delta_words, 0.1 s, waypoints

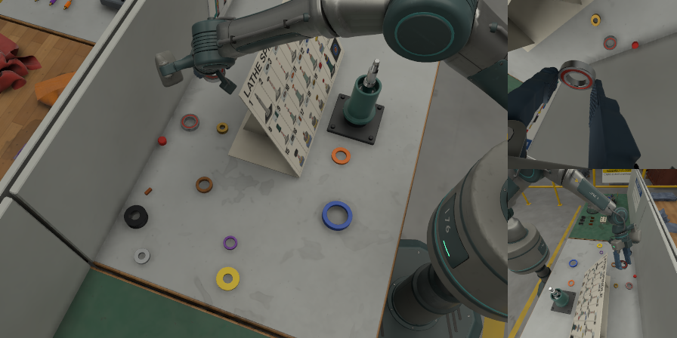R -118 831 690, -20 85 48, -91 3 -42, 54. Base. Camera 1116, 0 89 46, 100 -1 0

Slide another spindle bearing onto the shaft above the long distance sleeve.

R right 63 up 53 away 24 tipaway 1 cw 11 close 8 B500500500
